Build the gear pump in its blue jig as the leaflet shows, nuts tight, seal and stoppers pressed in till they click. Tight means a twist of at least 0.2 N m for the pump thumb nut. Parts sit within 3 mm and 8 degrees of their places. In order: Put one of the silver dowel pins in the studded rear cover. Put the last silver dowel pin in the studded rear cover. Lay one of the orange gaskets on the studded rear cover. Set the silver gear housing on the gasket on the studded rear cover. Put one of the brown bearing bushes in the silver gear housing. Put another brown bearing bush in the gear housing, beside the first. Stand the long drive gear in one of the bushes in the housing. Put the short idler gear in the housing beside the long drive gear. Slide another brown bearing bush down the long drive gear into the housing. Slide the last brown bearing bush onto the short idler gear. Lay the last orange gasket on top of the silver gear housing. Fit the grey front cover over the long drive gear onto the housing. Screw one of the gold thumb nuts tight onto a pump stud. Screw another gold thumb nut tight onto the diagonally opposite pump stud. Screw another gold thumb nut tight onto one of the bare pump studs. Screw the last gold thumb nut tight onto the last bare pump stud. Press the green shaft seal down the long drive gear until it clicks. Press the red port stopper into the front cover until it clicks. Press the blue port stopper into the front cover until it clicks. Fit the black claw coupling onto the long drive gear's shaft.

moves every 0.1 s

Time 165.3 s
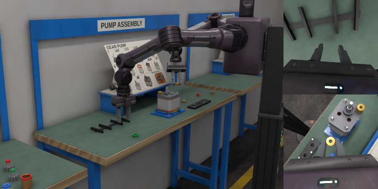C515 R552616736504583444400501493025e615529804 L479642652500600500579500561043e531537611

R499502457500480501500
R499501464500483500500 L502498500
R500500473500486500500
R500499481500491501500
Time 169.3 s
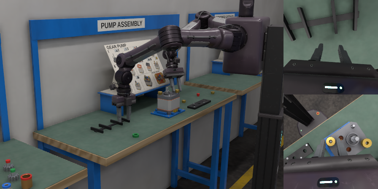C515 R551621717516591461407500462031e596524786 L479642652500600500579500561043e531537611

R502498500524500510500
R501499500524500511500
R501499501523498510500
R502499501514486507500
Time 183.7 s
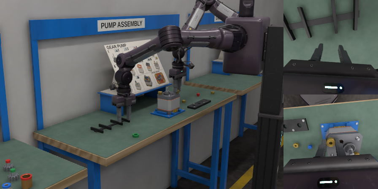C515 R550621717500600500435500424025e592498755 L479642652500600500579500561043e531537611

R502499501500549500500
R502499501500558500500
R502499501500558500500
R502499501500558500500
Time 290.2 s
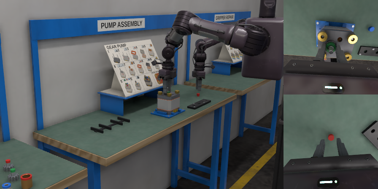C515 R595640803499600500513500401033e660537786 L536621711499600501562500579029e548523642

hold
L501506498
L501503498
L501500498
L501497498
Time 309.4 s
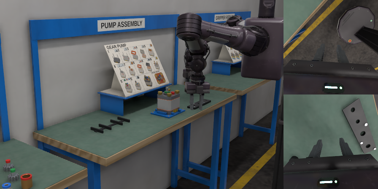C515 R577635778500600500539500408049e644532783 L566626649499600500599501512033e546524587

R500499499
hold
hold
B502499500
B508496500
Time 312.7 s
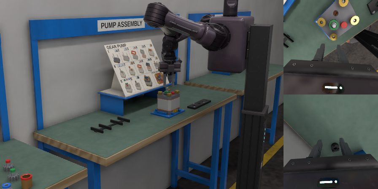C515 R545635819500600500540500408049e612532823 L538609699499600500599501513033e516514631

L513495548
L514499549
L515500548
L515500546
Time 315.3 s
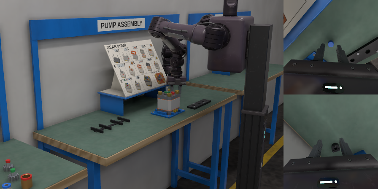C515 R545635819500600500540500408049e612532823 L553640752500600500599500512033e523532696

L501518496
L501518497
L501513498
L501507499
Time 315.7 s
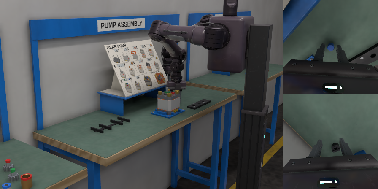C515 R545636819500600500540500408049e612532823 L553648752500600500599500512033e523536698

hold
hold
L500499498500500500475
hold
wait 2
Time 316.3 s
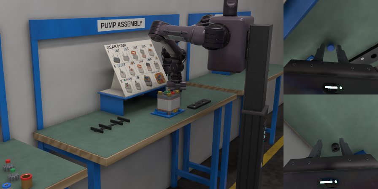C515 R545635819500600500540500408049e612532823 L553648752500600500599500512031e523536698

hold
hold
hold
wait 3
R493501493 L500488497
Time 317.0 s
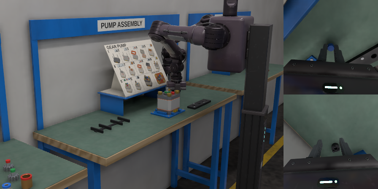C515 R545636819500600500540500408049e612532823 L553647752500600500599500512018e523536698

R486502487 L499475495
R482503483 L495465488
R481503482 L491459480
R483503484 L490455477e491469472
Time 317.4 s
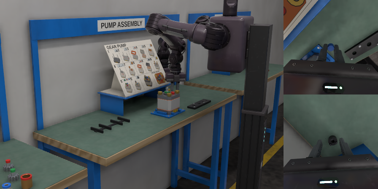C515 R537637812500600500540500408049e604534820 L550631746500600501599500512018e520527690

R488502488 L489455475e493469469
R494500494 L489456473e494472466
R499499497 L487459471
L484472464
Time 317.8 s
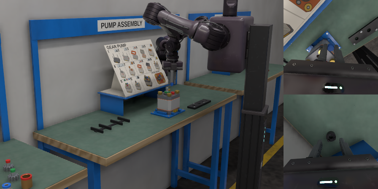C515 R534638810500600500540500408049e600535819 L544613734499600501599500512018e516514675

L481486458
L481499460
L484508468
L491515481
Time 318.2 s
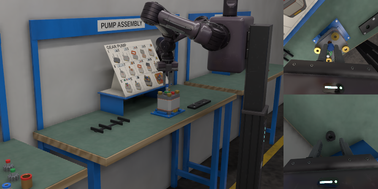C515 R534638810500600500540500408049e600535819 L536614719500600500599500512018e513513656

L498517493
L501510500
L501503501
hold
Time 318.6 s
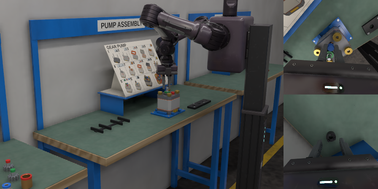C515 R534638810500600500540500408049e600535819 L536618719500600500599500512018e512516656

hold
L501499498
hold
hold
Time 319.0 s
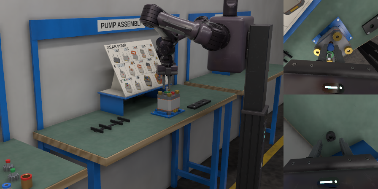C515 R534638810500600500540500408049e600535819 L536618719500600500599500512018e512516656

L501503500
L501507500
L501508499e500502505
L501506499
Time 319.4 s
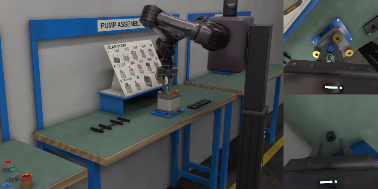C515 R534638810500600500540500408049e600535819 L536621719500600500599500512018e512517657

L501505499
L501505499
hold
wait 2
L501503499
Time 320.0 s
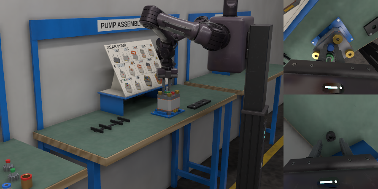C515 R534638810500600500540500408049e600535819 L536622719500600500599500512018e512518658

L501506499
L501509499
L501511499
L501511499
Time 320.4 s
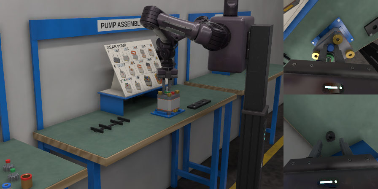C515 R534638810500600500540500408049e600535819 L536623719499600500599501512019e512518658

hold
hold
hold
L501505499
L501503499
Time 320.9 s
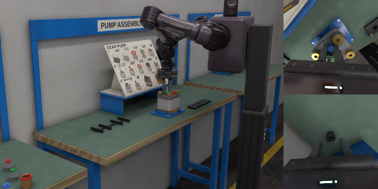C515 R534638810500600500540500408049e600535819 L536623719500600500599500512018e512518658

L501500499
L501498499
L501497499
hold
hold
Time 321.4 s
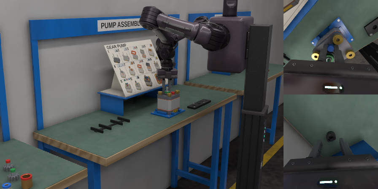C515 R534638810500600500540500408049e600535819 L536623719500600500599500512018e512518658

L501499499
hold
hold
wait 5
R501508499500501500500 L501499499500500500510
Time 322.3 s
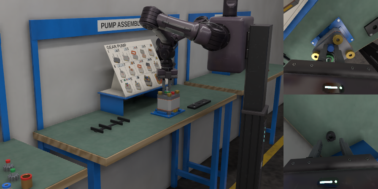C515 R534638810500600500540500408049e600535819 L536623719500600500599500512018e512518658

R501517499 L501499499500500500508
R501520499
R501518499
R501515499
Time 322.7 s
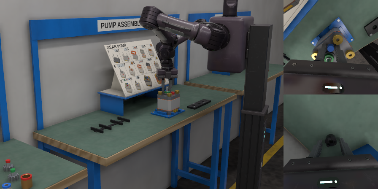C515 R534647810500600500539500408049e598539818 L536623719500600500599500512026e512518658

R501511499
R500505499
hold
hold
R501499499500500500472
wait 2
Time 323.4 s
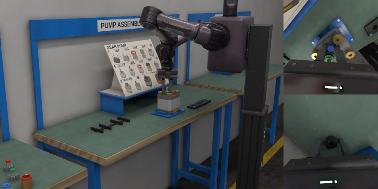C515 R534649810500600500539500408049e598541818 L536623719500600500599500512026e512518658

hold
hold
hold
hold
hold
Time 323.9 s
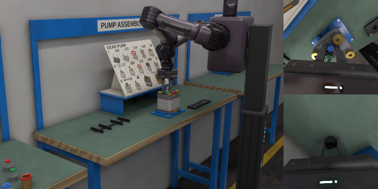C515 R534649810500600500539500408033e598541818 L536623719500600500599500512026e512518658

R504488497 L499486497
R509478493 L496472493
R520473485501499501500e516483508 L487467483
R532474477500498500500 L478472472
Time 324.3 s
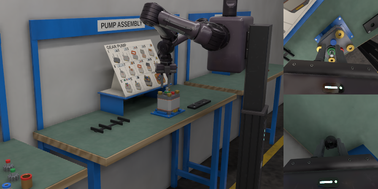C515 R538642807500600500540500408033e603536820 L533614716500600500599500512026e513514651

R538476473500497500500 L471483464
R540478472500497499500 L467494460
R539478472500497499500 L465501459
R538478472500497500500 L465505460e511506464
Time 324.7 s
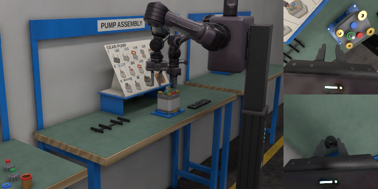C515 R555632795499600501544501410033e615532825 L519609700500600501599500512026e517515630

R535477469499497500500e517491503 L467510461
R528476465499497499500e505489500 L468515462
R512476460500497499500e483486493 L469520463
R495476455e465476485 L469523464
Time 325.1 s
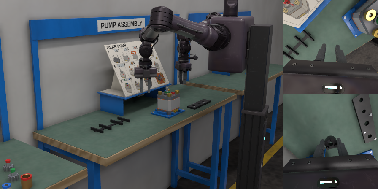C515 R566622780499600500548500412033e618528825 L504616684500600500599500512026e521519617

R485476454500498499500e457475480 L471522467e504521484
R482477455500497499500e458475475 L474519470e503520487
R482478455499497500500e461474471 L481514476e503512492
R483478455499497500500e464479470 L487509483e501509495
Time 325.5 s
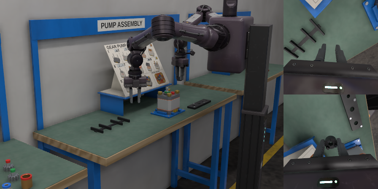C515 R557612760500600500551500414033e600516814 L492625671501600500599499512026e523527610

R483482455500497500500e464487469 L494504491e500506499
R482488454500497501500e464493466
R481495453499497501500e465498464
R480500453499497500500e466501462
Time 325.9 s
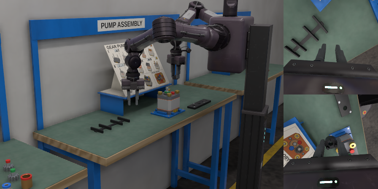C515 R549607740500600500555500416033e584512799 L490626668500600500599500512026e524528609

R480503453499497500500e468504459
R482504453500497500500e472505458
R484503458500498501500e478506461
R486502464499498501500e483506465
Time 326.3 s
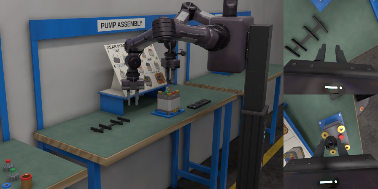C515 R540609720501600501558500419033e571514781 L490626668500600500599500512026e524528609

R490502473499498501500e488504473
R494501481
R497500491
hold
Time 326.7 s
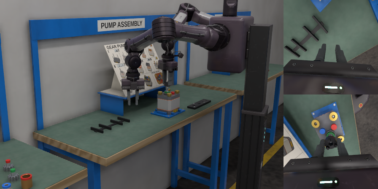C515 R536610710500600500559500420033e568515773 L490626668500600500599500512026e523528609

hold
hold
hold
hold
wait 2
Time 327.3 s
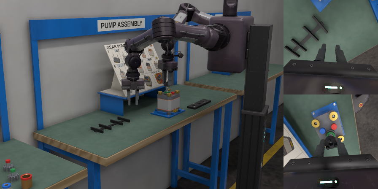C515 R536610711500600500559500420033e568515773 L490626668500600500599500512026e524528609

L502499501
R502499502 L503499502
hold
R502500501
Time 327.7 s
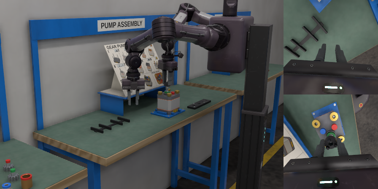C515 R536610711500600500559500420033e568515774 L490626669500600500599500512026e523528609

L501499501
hold
hold
R502501501
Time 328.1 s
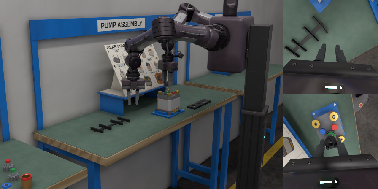C515 R536610711500600500559500420033e568515773 L490626669500600500599500512026e523528609

R502503501
R502504501
R502505500
R502505500500501500500
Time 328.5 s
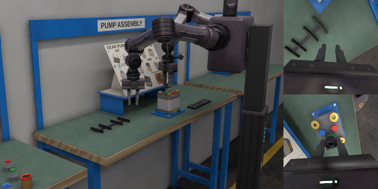C515 R536613711500600500559500419033e567516773 L490626669500600500599500512026e523528609

R502504500
R501504500
R501505501
R502505501
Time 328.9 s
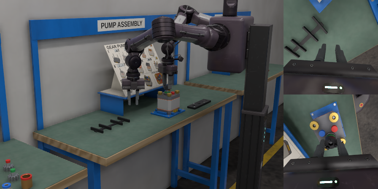C515 R536615711500600500559500419033e566518773 L490626669500600500599500512026e523528609

R502504500500501500500
R502504500
R501503501
hold
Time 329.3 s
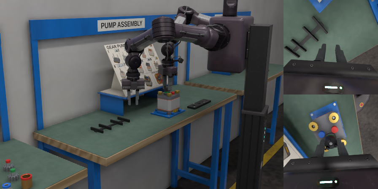C515 R536617711500600500558500419033e566519773 L490626669500600500599500512026e523528609

hold
R502499500500500500510
R502499500500500500507
hold
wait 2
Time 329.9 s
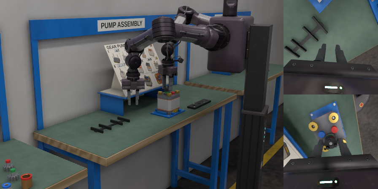C515 R536617711501600500558500419043e566519773 L490626669500600500599500512026e523528609

hold
hold
R501500501
hold
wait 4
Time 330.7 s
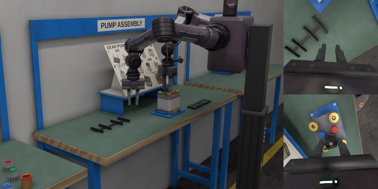C515 R536617711501600500558500419040e566519773 L490626669500600500599500512026e523528609

R502489500
R502478500
R501469501e507482501
R501463501e511473498
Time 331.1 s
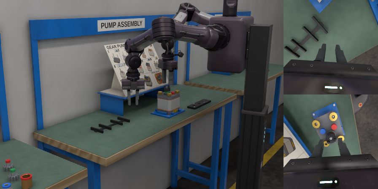C515 R536607711500600500558500419040e568514774 L490626669500600500599500512026e523528609

R502463500e513469496
R502467500e511476497
R501474501e507485498
R501480501e507487497
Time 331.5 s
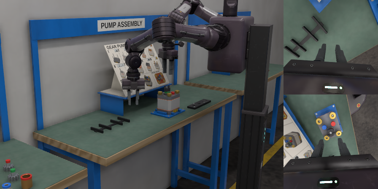C515 R536593711500600500558500419040e573504773 L490626669500600500599500512026e523528609

R501489501e505491496
hold
hold
hold
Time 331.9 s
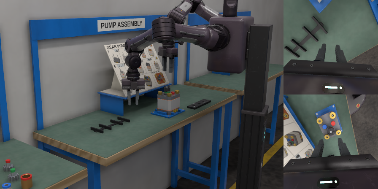C515 R536592711501600500558500419040e574501772 L490626669500600500599500512026e523528609

hold
hold
hold
hold
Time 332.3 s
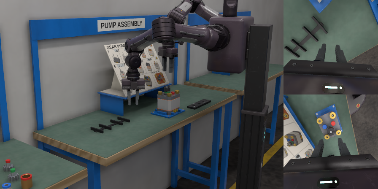C515 R536592711501600500558500419040e574501772 L490626669500600500599500512026e523528609

hold
hold
hold
hold
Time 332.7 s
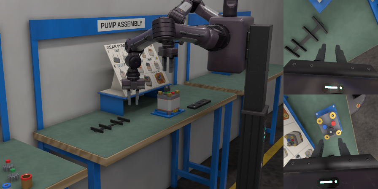C515 R536592711501600500558500419040e574501772 L490626669500600500599500512026e523528609

done
